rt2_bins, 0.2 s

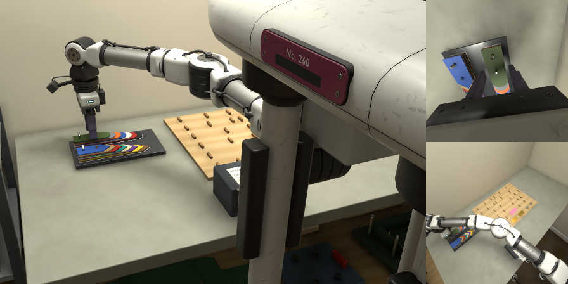R 870 280 53, 0 0 -100, 100 -3 0, 50. Base. Camera -343 438 620, 82 -35 -45, -39 -92 1

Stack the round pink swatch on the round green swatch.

0 122 112 142 128 128 128 139 128 128 128
